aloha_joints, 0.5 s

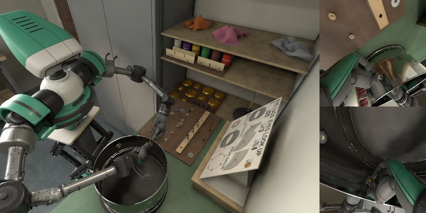R joints 81 59 -94 108 126 -41 130, 454 -38 115, 18 98 -1, -16 2 -99, 1, tips 18 34 106, 18 58 108, 7 43 66, -9 40 58, -21 39 53. L joints 58 43 -63 92 113 -65 109, 466 6 113, -20 -98 0, -8 2 100, 0, tips 16 -38 124, 16 -53 126, 7 -45 64, -10 -43 57, -22 -41 51. Torso joints 346. Base. Camera 656 -499 833, -22 70 -68, 95 30 0
[1.016, 0.753, -1.098, 1.602, 1.967, -1.137, 1.902, 0.00, 0.016, -0.038, 0.124, 0.016, -0.053, 0.126, 0.007, -0.045, 0.064, -0.010, -0.043, 0.057, -0.022, -0.041, 0.051, 1.408, 1.029, -1.644, 1.883, 2.191, -0.718, 2.273, 0.02, 0.018, 0.034, 0.106, 0.018, 0.058, 0.108, 0.007, 0.043, 0.066, -0.009, 0.040, 0.058, -0.021, 0.039, 0.053, 0.346, 0.000, 0.000, 0.000]

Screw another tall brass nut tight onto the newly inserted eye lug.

[0.685, 0.853, -0.927, 1.828, 1.839, -0.572, 1.194, 0.00, 0.017, -0.051, 0.119, 0.019, -0.041, 0.121, 0.007, -0.045, 0.063, -0.011, -0.043, 0.056, -0.021, -0.041, 0.051, 1.368, 0.917, -1.594, 1.651, 2.505, -1.033, 2.397, 0.00, 0.019, 0.039, 0.103, 0.020, 0.051, 0.104, 0.007, 0.044, 0.064, -0.010, 0.042, 0.057, -0.021, 0.041, 0.051, 0.346, 0.000, 0.000, 0.000]
